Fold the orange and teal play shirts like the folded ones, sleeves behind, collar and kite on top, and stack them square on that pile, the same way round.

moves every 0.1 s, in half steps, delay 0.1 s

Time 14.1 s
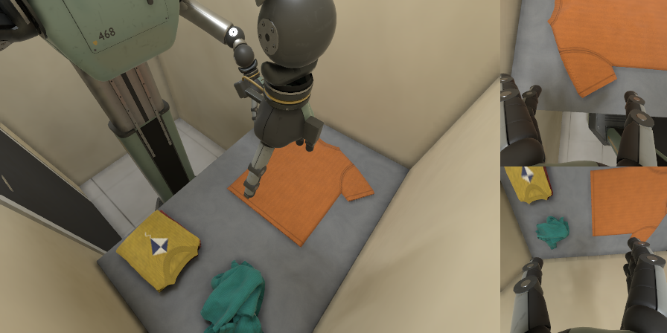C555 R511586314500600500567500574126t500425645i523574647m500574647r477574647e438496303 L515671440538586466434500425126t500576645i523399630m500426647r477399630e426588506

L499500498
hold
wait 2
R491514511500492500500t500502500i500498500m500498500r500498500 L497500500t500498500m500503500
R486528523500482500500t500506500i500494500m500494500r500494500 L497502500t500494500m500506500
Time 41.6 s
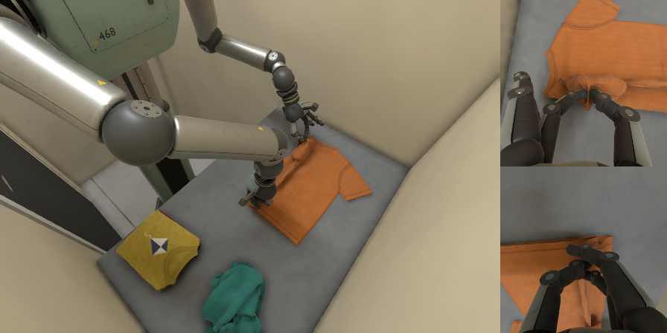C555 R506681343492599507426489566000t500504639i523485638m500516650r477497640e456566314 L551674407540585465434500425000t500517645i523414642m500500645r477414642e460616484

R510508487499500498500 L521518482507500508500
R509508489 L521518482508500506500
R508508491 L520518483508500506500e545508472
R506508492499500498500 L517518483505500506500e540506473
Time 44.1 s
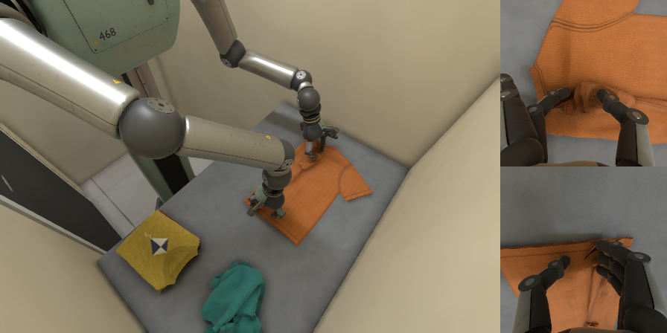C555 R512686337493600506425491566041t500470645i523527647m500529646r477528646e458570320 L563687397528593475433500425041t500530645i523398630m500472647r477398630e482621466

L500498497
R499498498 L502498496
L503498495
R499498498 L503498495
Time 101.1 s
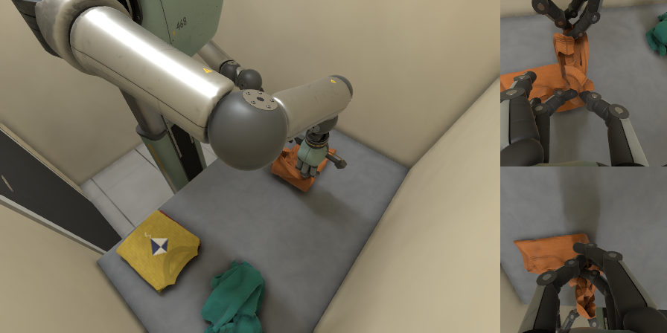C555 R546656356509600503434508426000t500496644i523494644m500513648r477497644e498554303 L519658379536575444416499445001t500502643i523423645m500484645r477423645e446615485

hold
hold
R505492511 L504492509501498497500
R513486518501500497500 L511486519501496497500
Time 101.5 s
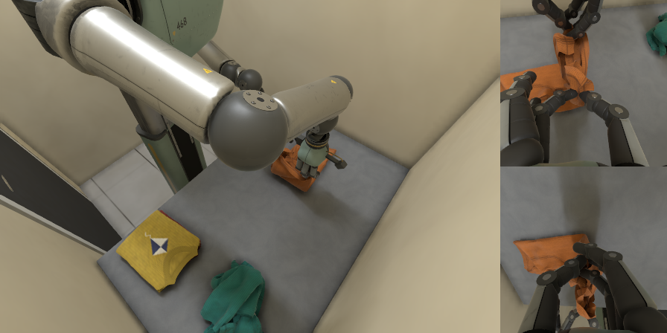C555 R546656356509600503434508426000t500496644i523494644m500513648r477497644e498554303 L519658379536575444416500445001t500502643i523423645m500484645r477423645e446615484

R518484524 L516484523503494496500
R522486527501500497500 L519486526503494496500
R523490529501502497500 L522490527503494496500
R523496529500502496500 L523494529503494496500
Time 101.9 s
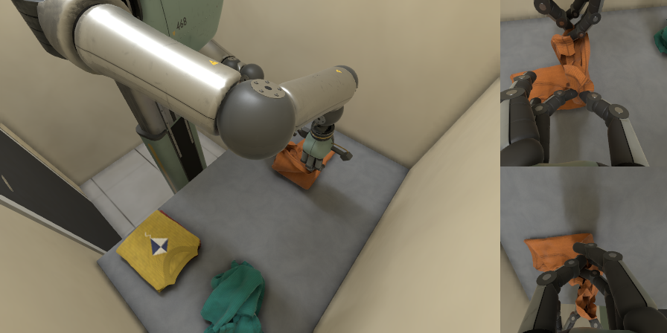C555 R551653362511599504434510426000t500496644i523494644m500513648r477497644e500553307 L524655384540575447419502442001t500502643i523423645m500484645r477423645e446615486

R524502531500500496500 L524500531504494498500
R526508532500500496500 L526508532503496501500
R527516533501500493500 L529516533502498504500
R527522533501500493500 L530524534
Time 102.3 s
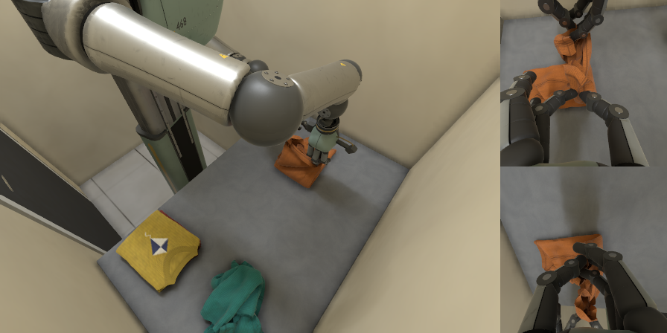C555 R557655368514599504434512426000t500496644i523494644m500513648r477497644e504554313 L530656391542576450421504439001t500502643i523423645m500484645r477423645e448614489

R527526533501500493500 L529526533502500504500
R527530533501500493500 L529530533502498504500
R524532531499500494500 L527530533504498505500
R524532531501500493500 L525530533
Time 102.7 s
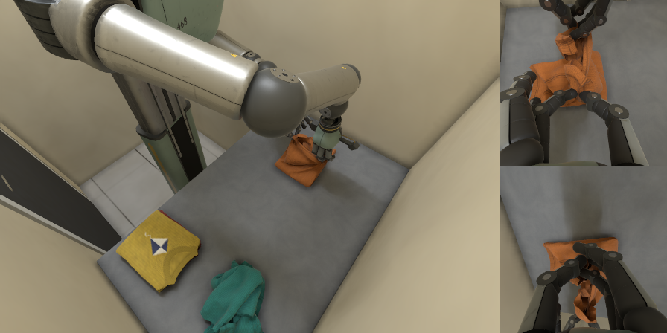C555 R564661376518598504434515426000t500496644i523494644m500513648r477497644e507558321 L536663398541578452421503438001t500502643i523423645m500484645r477423645e453614494

R524528531501500493500 L526528530502500504500
R522526527501500493500 L525526528503500505500
R522526527500500491500 L524526526503500505500
R520526524498500492500 L521526525503500505500
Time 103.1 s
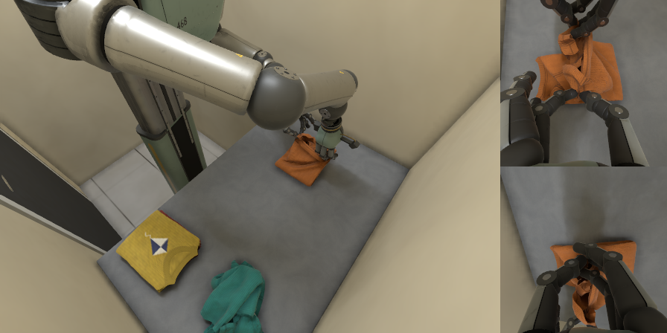C555 R569668382523597505435519426000t500496644i523494644m500513648r477497644e508563329 L542669405538580454422501438001t500502643i523423645m500484645r477423645e458615496

R518524524499500494500 L520526524502502504500
R517524521501500493500 L518524523502502504500
R514524520501500493500 L517524521502500504500
R513522518499500494500 L515522517502500504500e527502505
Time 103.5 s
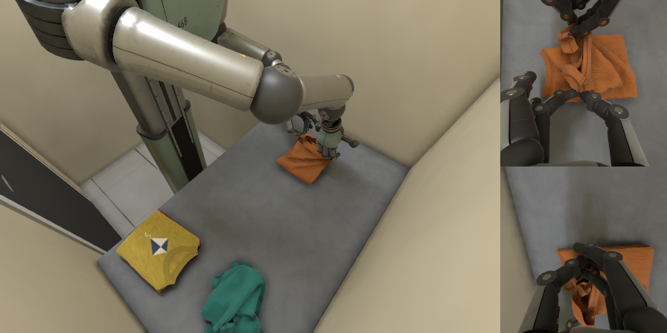C555 R574674387527596504436522426000t500496644i523494644m500513648r477497644e509567336 L547675410535582454421499439001t500502643i523423645m500484645r477423645e463615498

R512520516500500496500 L511520514
R509516514500500496500 L511516514501500502500
R503510507 L506510508501500502500
hold
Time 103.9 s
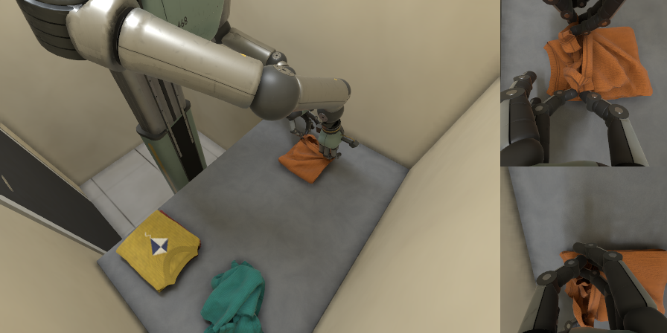C555 R577678391530595504437523426000t500496644i523494644m500513648r477497644e509571342 L550679414533583455421498439001t500502643i523423645m500484645r477423645e467616499

hold
hold
hold
hold
L497498499
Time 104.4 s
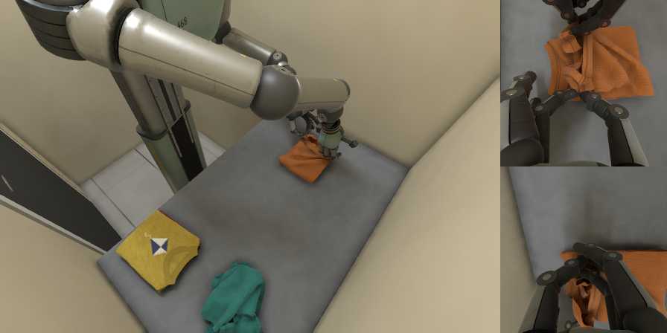C555 R577678391530595504437523426000t500496644i523494644m500513648r477497644e509571343 L550679414533583455421498439001t500502643i523423645m500484645r477423645e468616499

L496498497
hold
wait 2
Re497508499
R498498501e488524494
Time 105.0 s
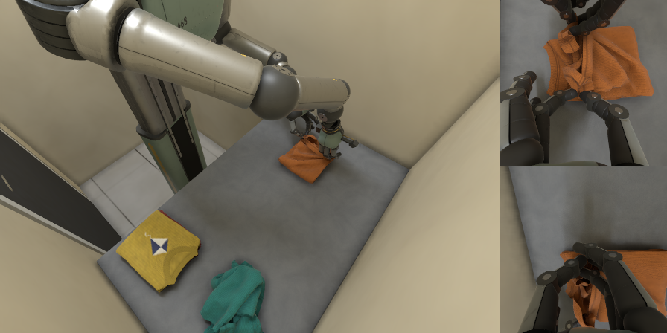C555 R577678391530595504437523426000t500496644i523494644m500513648r477497644e509571343 L550679413533583455421498439001t500502643i523423645m500484645r477423645e467616498

Re480540492
Re479542493
Re480538494
Re479538497
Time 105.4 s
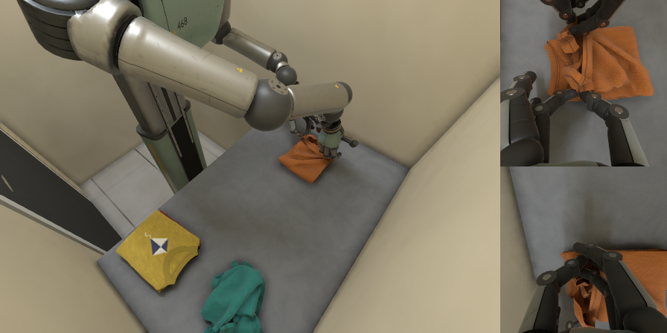C555 R577678391530595504437523426000t500496644i523494644m500513648r477497644e505578341 L550679414533583455421498439001t500502643i523423645m500484645r477423645e467616498

Re478538500
R497498499e476540501
Re474540501
Re473538504
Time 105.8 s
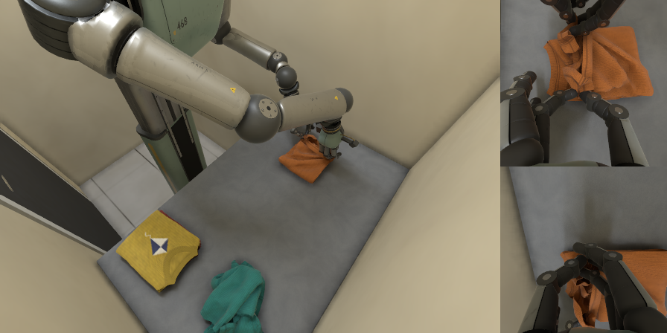C555 R577678391530595504437523426000t500496644i523494644m500513648r477497644e501586341 L550679414533583455421498439001t500502643i523423645m500484645r477423645e467616498

R501500502 L501500502501500502500
R503506505499500503500e498506523 L503506505502502504500
R506510508497500504500e508496536 L506510508503502505500
R505512511498502505500 L508512507504500505500
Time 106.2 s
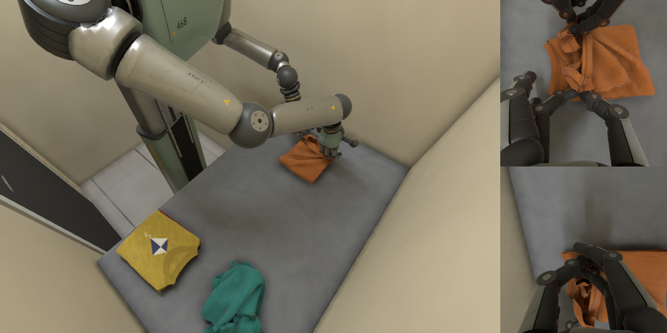C555 R578679391529596504436522426000t500496644i523494644m500513648r477497644e497591343 L551680414532584455421497439001t500502643i523423645m500484645r477423645e469616498

R505510511498502505500 L508510507504500505500
R504510509498500505500 L505510506504502505500
R503506505497500504500 L503506505503502505500
hold
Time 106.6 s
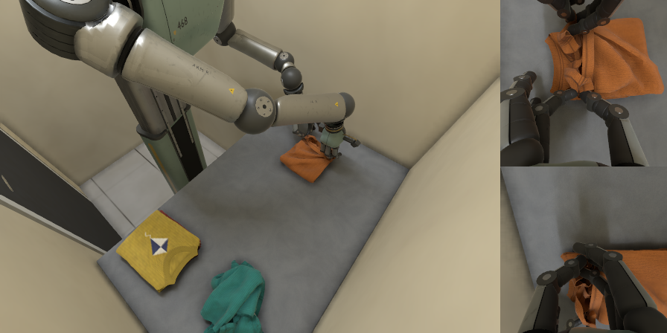C555 R579682394525597502435518426000t500496644i523494644m500513648r477497644e500589352 L552683416528586457420496440001t500502643i523423645m500484645r477423645e473617497

hold
hold
hold
hold
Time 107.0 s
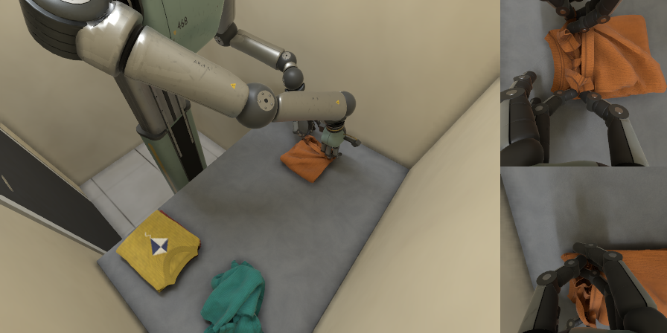C555 R579682394524597501435517426000t500496644i523494644m500513648r477497644e500588354 L553683416527587458420495440001t500502643i523423645m500484645r477423645e474617497

R498498501503500496500m500490496 L501500502502500499500i500499500r500499500
R499500503505498496500t500500498i500508502m500495498r500507502 L504500503t500499498i500492497m500509497r500492496
R499500503505498496500t500487501i500521503m500505499r500519503 L504500503503498501500t500514501i500483491m500499500r500483491
R499498503504500494500t500479501i500526502m500511499r500525502 L502500504t500523502i500479486m500493502r500482489
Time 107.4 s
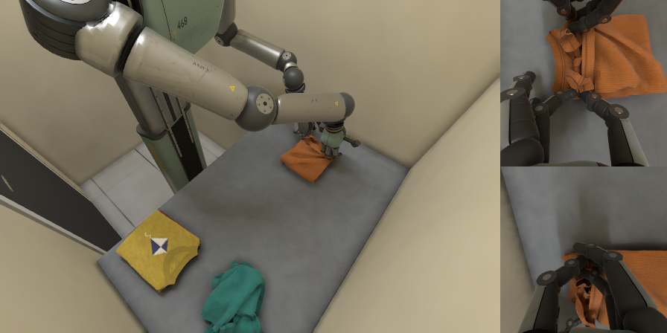C555 R580683394526597503435519426000t500496643i523495644m500513648r477498644e500589352 L553684417527587458420496440001t500502643i523420644m500484645r477421644e474618497

R499498503504500494500t500479502i500519501m500512500r500519502 L502500504503500501500t500523501i500484488m500490502r500484488
R500498504505500496500t500487501i500515501r500512501 L503500505t500515501i500490492m500492502r500490492
R503498505506498495500i500508500m500503500 L503498505502500499500i500495496m500497501r500491492
R502500504505498493500i500505500r500503500 L503500505503500501500m500499500
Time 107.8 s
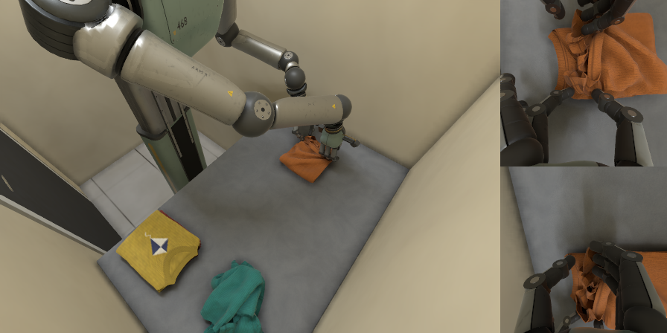C555 R580682395529595506436524427029t500476645i523519646m500523647r477521647e499590349 L554684418526588460421496439029t500523645i523400631m500477646r477404635e476618497

R500498504504500494500 L503498505t500501500r500496496
R503498505505500496500 L505498506r500496497
R503498507505500496500 L506498508
R503498507505500496500 L507498510502500499500r500497497
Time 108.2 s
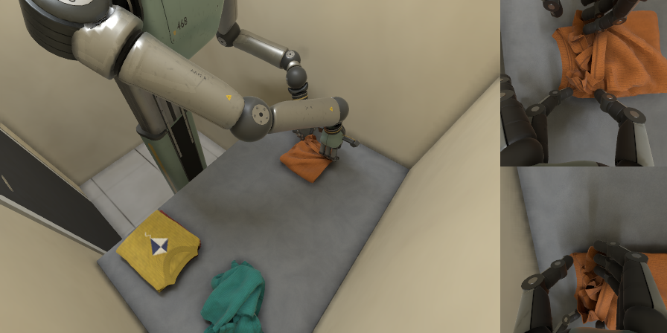C555 R582683396533594509438529427031t500475645i523524646m500524647r477523647e498592347 L556684419526588461421496439032t500526645i523398629m500476647r477400631e477618497

R503496507505498496500 L506496508r500499499
R503496505504498494500 L505496506
R502496504504500494500 L504498505501500502500
R499496503505500496500 L502498504
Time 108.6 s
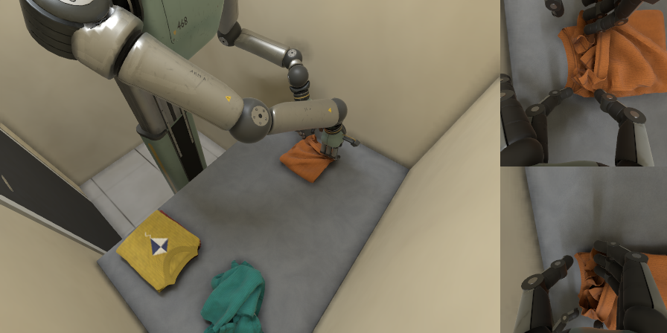C555 R583682398536592512440533427031t500475645i523524646m500524647r477524647e497593346 L557684421526589462421497439032t500526645i523398629m500476646r477397629e478618497

R498492501 L499494503499500498500
R496490500498500501500 L496490500496500495500
R492482497 L495484498495498494500
R489474496496500502500 L495478498495498494500
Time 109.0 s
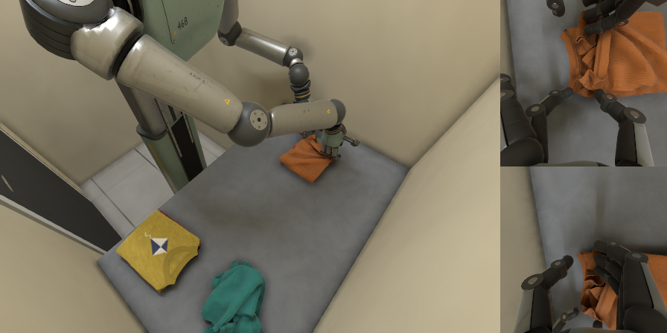C555 R583681399537592513440535428031t500475645i523524646m500524647r477524647e496593345 L558683422527588461421497439032t500526645i523398629m500476646r477397629e478617498

R489468490497502504500 L494472496495500494500
R487462491497502504500 L493466495492500493500
R483460488497500504500 L490462494493500495500
R480456487495500503500 L489458492495500494500
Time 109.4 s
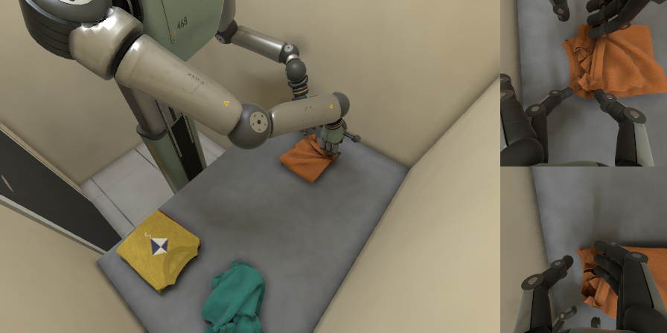C555 R581675397536593511439532428031t500475645i523524646m500524647r477524647e497592342 L557677421531585457421498439032t500526645i523398629m500476646r477397629e474616500

R480452485495500503500 L489456492495500494500
R480452487497500504500 L489458490495500494500
R487472491 L492472493
R494490496
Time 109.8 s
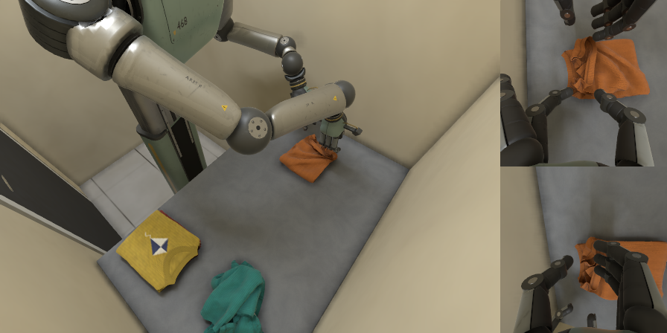C555 R577665394534594508438529427031t500475645i523524646m500524647r477524647e497591337 L555668419535581453421499439032t500526645i523398629m500476646r477397629e470615501

hold
hold
R494500501503508501500t500499500i500501500m500502500r500502500e495510507 L492496502499498498500
R491502500505516502500t500495500i500505500m500505500r500505500 L487494504498498496500
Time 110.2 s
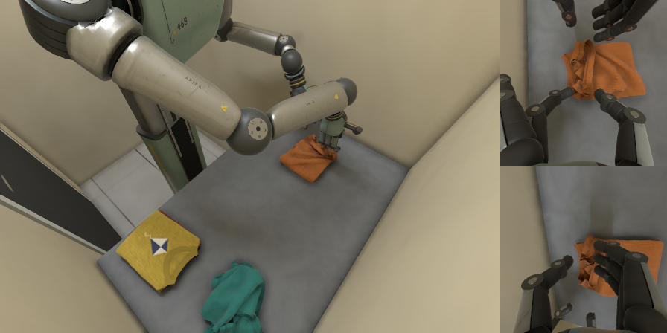C555 R577664394533594508438528427031t500475645i523524646m500524647r477524647e497590337 L555667419535581453421499439032t500526645i523398629m500476646r477397629e470615502

R487504502506522504500t500492500i500508500m500508500r500508500 L484494503498498496500
R487506502509524505500t500489500i500511500m500511500r500511500 L484494503498496496500
R488508503509524505500t500489500i500510500m500510500r500510500 L484494503499496494500
R489508501509526505500 L483492506499496494500
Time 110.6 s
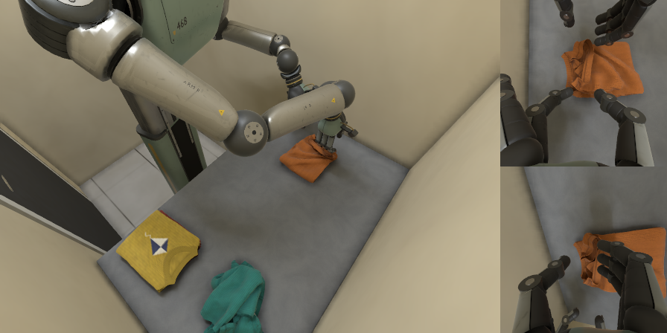C555 R575666395532594508427530438045t500468645i523531647m500531647r477531647e495594338 L553666420538580453422500437032t500526645i523398629m500476646r477397629e465613502

R486506502509528505500m500504500 L480492505497496495500
R485506501510528506500 L478492506497496495500e465486506
R486508502512530506500 L478492506499494494500e464486504
R486508502512532506500 L479492508499494494500e459486498
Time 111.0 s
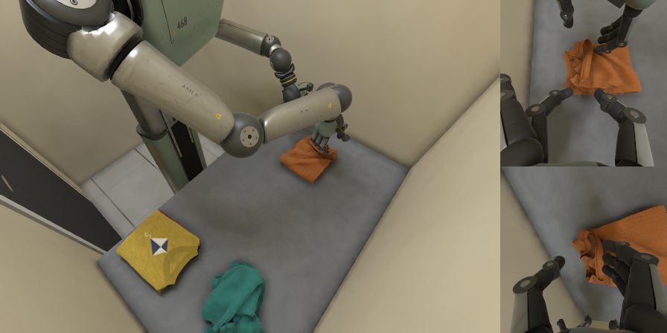C555 R573668395530595509415530457058t500461645i523537647m500537647r477537647e492597340 L549665421542577453424502435032t500526645i523398629m500476646r477397629e457611503

R484508503512532506500 L478490506499496494500
R486508502512532506500 L478490506499496494500
R486510502512532506500 L478492506498494492500
R486508502512534506500 L477492507498494492500
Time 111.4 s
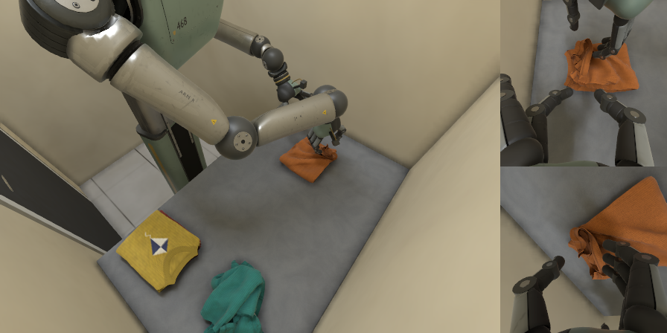C555 R570670396528596510406529481059t500461645i523537647m500538647r477537647e489601341 L546663423547575454427505432032t500526645i523398629m500476646r477397629e448607502

R484508503512534506500 L477492507499494494500
R484508503512532506500 L478492509497496495500
R486508502512532507500 L478492509497496495500
R486510502511532508500e478520515 L479492508499494494500
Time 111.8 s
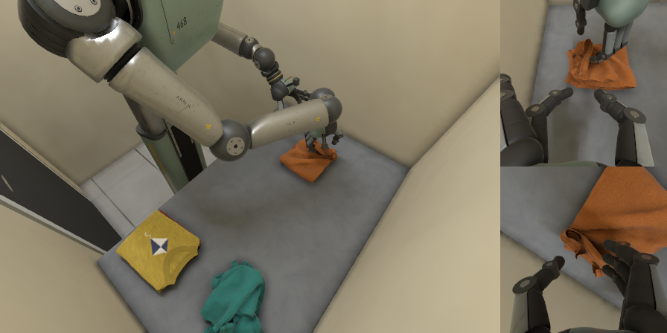C555 R567672397526596512404525508059t500461645i523537647m500538647r477537647e485605343 L541661425553572455430507429032t500526645i523398629m500476646r477397629e438603500

R484510503510534506500 L478490506499494494500
R484508503512532506500 L478490506499496494500
R486508502512530506500 L478492506499496494500
R486508502509530505500 L480494505497494495500
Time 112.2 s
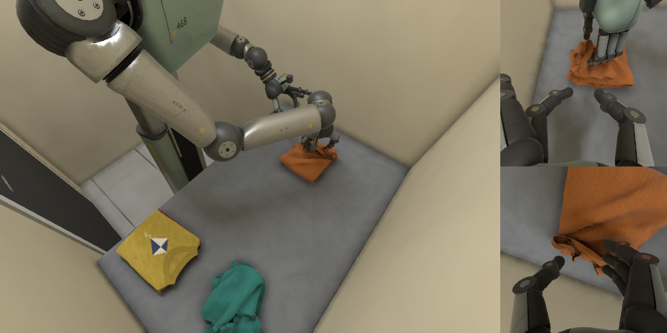C555 R564674398524596514407518533059t500461645i523537647m500538647r477537647e480609346 L537660427557569457433510427032t500526645i523398629m500476646r477397629e430598498

R486506502509528505500 L480492505497494495500
R487506502509526505500 L483492506499496494500
R489506501509524505500 L483494506499496494500
R488506503509524505500 L485494505
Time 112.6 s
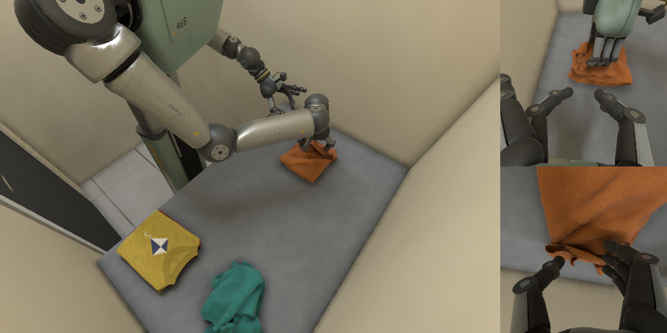C555 R562676398523596516416512553059t500461645i523537647m500538647r477537647e476612348 L534658428562567458436512424032t500526645i523398629m500476646r477397629e423593495

R490504503508522503500 L484494503500498496500
R490506503506518504500 L486494502500498496500
R493502499503510501500 L490496503499498498500
R496500500502504499500
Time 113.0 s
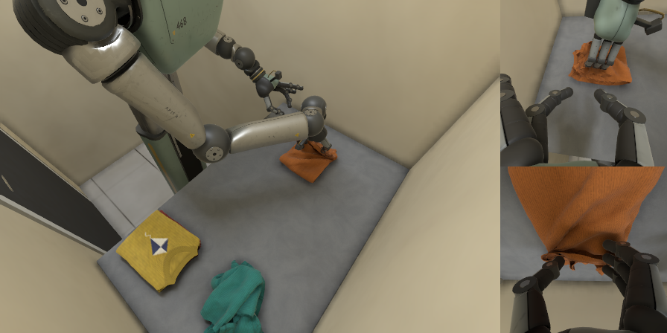C555 R560678399523596518425505566059t500461645i523537647m500538647r477537647e473614349 L531657429565564459438513423032t500526645i523398629m500476646r477397629e419590494

hold
hold
hold
Re514490487
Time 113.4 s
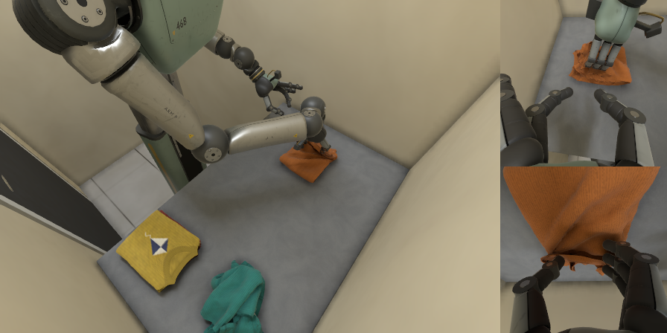C555 R560678399523596518427505568059t500461645i523537647m500538647r477537647e472615349 L531657429565564459438513422032t500526645i523398629m500476646r477397629e418589494

Re528478471
Re537472462
Re540470463
Re539466466
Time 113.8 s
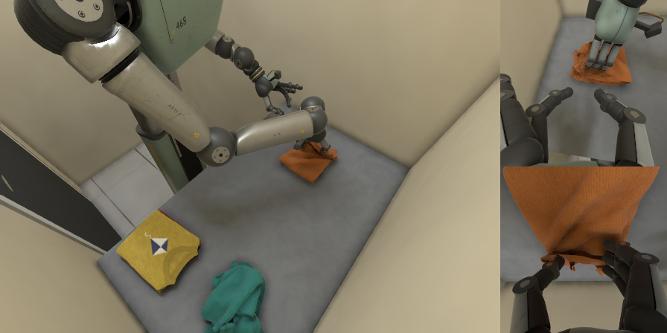C555 R560678399523596518427506568059t500461645i523537647m500538647r477537647e477611344 L531657429565564459438513422032t500526645i523398629m500476646r477397629e419589494

Re540462467
Re541458469
Re540456472
Re540454476
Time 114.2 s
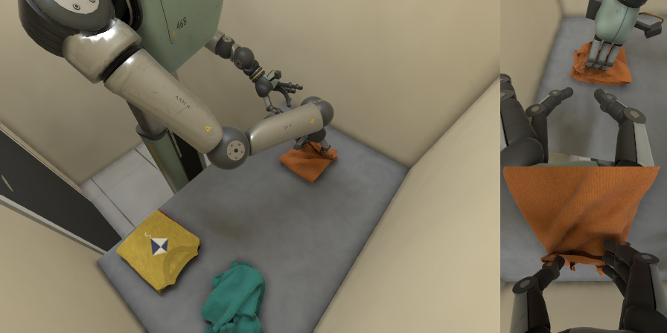C555 R560678399524596518427506568059t500461645i523537647m500538647r477537647e485603336 L531657429565564459438513422032t500526645i523398629m500476646r477397629e418589494

Re539452479
R497498499e539450484
Re536450487
Re536448492
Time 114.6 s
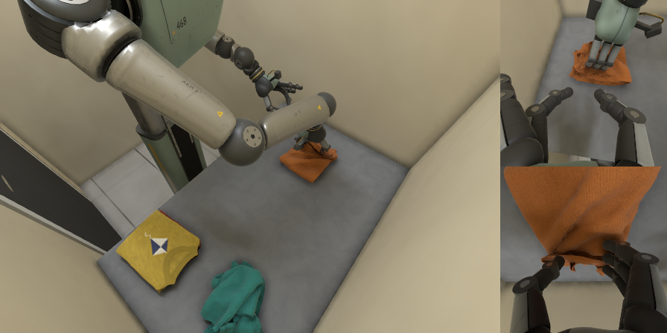C555 R560678399523596518427506568059t500461645i523537647m500538647r477537647e493593332 L531657429565564459438513422032t500526645i523398629m500476646r477397629e418589494

Re536446496
R497498499e533448500
R497506499e520470504
R500514500e511492513
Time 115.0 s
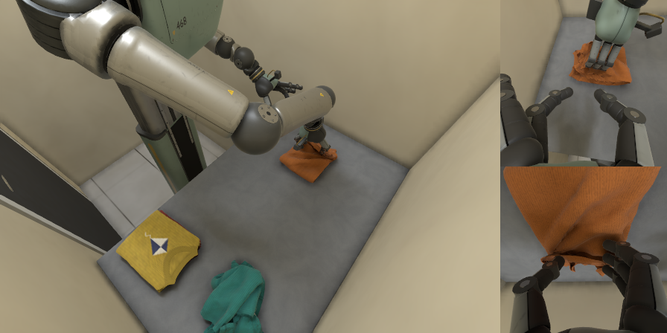C555 R560678399524596518427506568059t500461645i523537647m500538647r477537647e501582330 L531657429565564459438513422032t500526645i523398629m500476646r477397629e418589494

R502516504e502504514
R503512505500498500500e501506515
R504510509
R510508511501500497500
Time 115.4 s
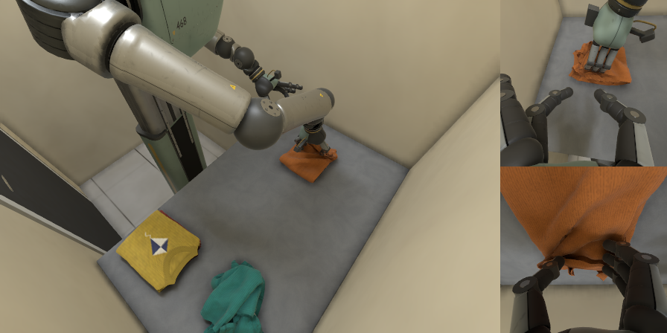C555 R561682400523596518426505567059t500461645i523537647m500538647r477537647e502581333 L531657429565564459438513422032t500526645i523398629m500476646r477397629e418589494

R511506514503500496500
R513504518
R516504519503500496500
R517502521i500501500
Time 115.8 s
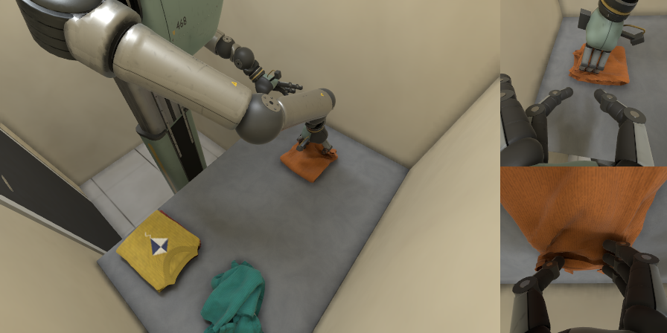C555 R564683403524595519426505567059t500461645i523537647m500538647r477537647e502582337 L531657429565564459438513422032t500526645i523398629m500476646r477397629e418589494

R516502519503500496500
R518502523504500494500
R517504521
R518502523502502495500
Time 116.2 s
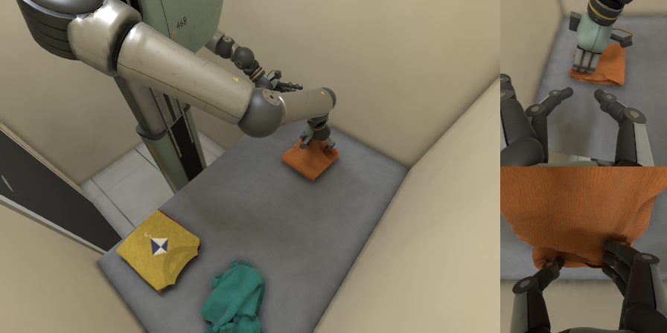C555 R568684408527594521426506567059t500461645i523538646m500538647r477537647e503583342 L531657429565564459438513422032t500526645i523398629m500476646r477397629e418589494

R518500523504502494500
R517500521504500494500
R515500517504500494500
R511500513504500494500
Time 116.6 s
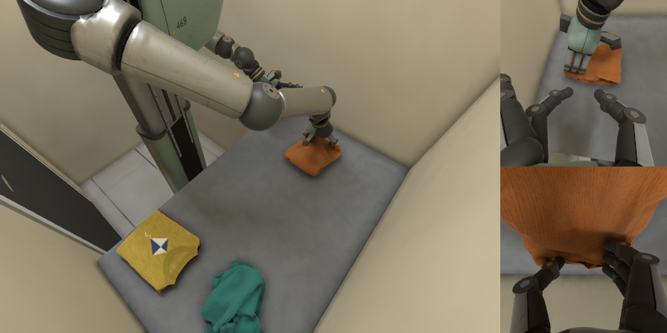C555 R572685413531592523427507568059t500461645i523538646m500538647r477537647e503584348 L531657429565564459438513422032t500526645i523398629m500476646r477397629e418589494

R506498508502500495500
R500494504
R497480499
R496466495
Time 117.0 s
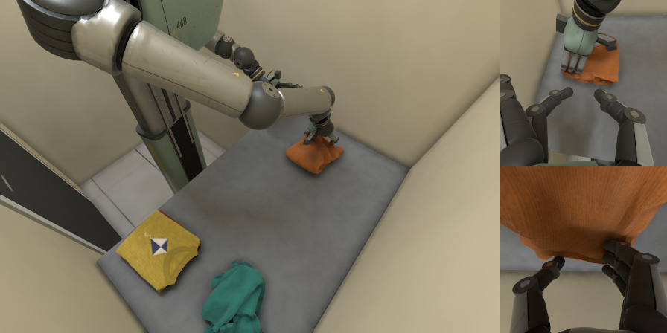C555 R574684414533591524427509568059t500461645i523538646m500538647r477537647e503584349 L531657429565564459438513422032t500526645i523398629m500476646r477397629e418589494

R495456494498500501500
R492456493499500503500
R492464493500506504500
R491476491501512506500
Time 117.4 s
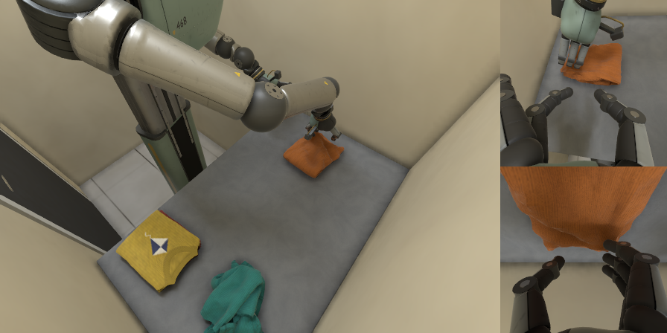C555 R573676413532592523427508568059t500461645i523538647m500538647r477537647e504581344 L531657429565564459438513422032t500526645i523398629m500476646r477397629e418589494

R489484490502520508500
R487488486503524510500
R483488484503526510500
R482490482503526510500
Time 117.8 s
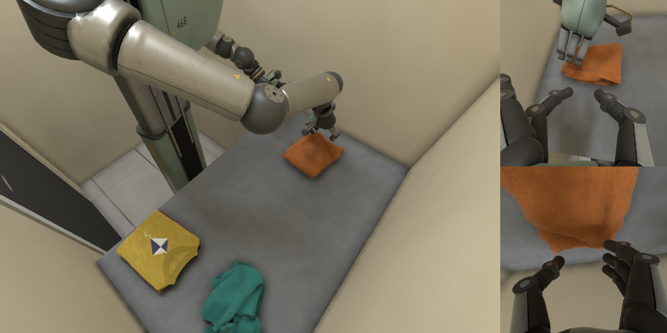C555 R571673411529593520438503579059t500461645i523538647m500538647r477537647e504580342 L531657429565564459438513422032t500526645i523398629m500476646r477397629e418589494

R480490481503526512500
R478492477503526512500
R474492475503526510500
R474492473503526510500
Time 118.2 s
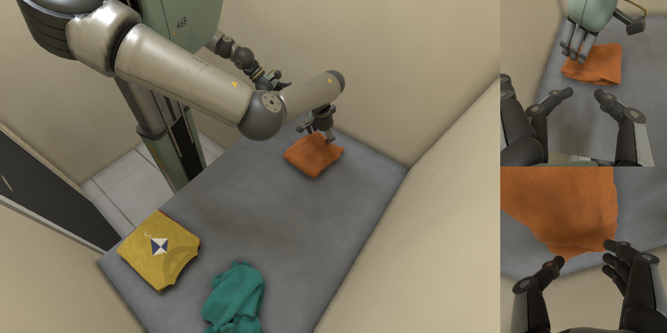C555 R567671406525595517455496589059t500461645i523538647m500538647r477537647e503582339 L531657429565564459438513422032t500526645i523398629m500476646r477397629e418589494

R473492471503526510500
R471494467503526510500
R468494466503526510500e491504471
R467496465503524510500e494496470
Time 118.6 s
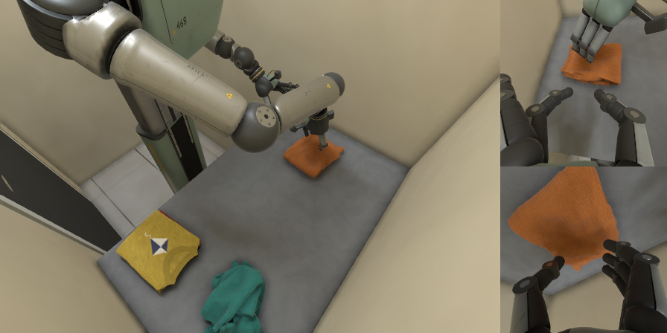C555 R561670400521597514474492596059t500461645i523538647m500538647r477537647e500584333 L531657429565564459438513422032t500526645i523398629m500476646r477397629e418589494

R465496464503526512500e489498468
R466498461503526510500
R474498475501516506500
hold
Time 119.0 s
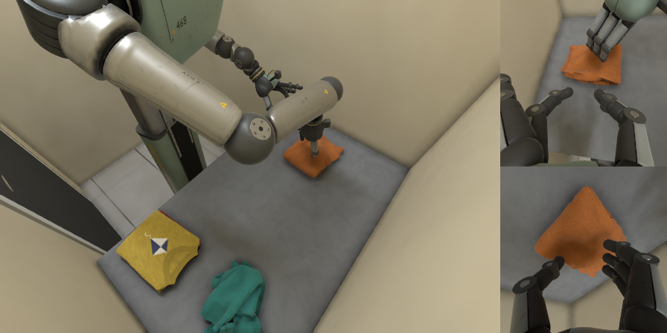C555 R554669392517598513493489599059t500461645i523538647m500538647r477537647e498584326 L531657429565564459438513422032t500526645i523398629m500476646r477397629e418589494

hold
hold
hold
R496502495501510502500
